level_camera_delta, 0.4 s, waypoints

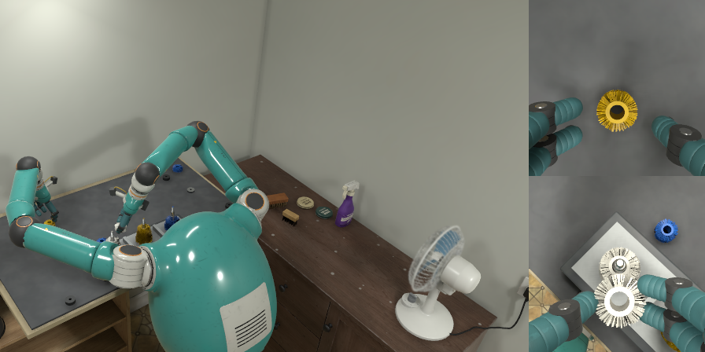R -344 1138 1322, -37 93 1, 2 0 100, 28, tips 0 -22 145, 12 23 146, -12 23 146. L -651 1258 1485, 10 98 15, 85 0 -53, 51, tips 0 35 145, 12 -33 147, -12 -33 147. Base. Camera 1323, 6 56 83, 99 -11 0

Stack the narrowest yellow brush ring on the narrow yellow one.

R494501501500500500485t500508498i500493499m500494499 L501504500500500501499t500498500i500502500m500501500 B500500500
